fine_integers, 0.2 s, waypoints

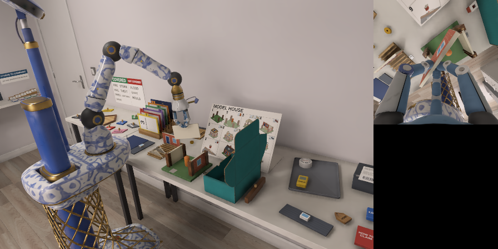R 420 -271 1020, 4 -9 -100, -91 -41 0, 4, tips 0 -13 146, 7 6 144, -5 6 144. Base. Camera -496 -1165 1548, 67 64 -38, 66 -75 -10
41952,-27073,101972,25935,-16714,1230,380,0,-1335,14617,664,561,14418,-530,553,14441,0,0,0

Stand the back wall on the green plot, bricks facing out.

42103,-30534,100745,22234,-21507,1631,0,0,-107,14001,-411,-217,13705,535,-331,13715,6,16,-7
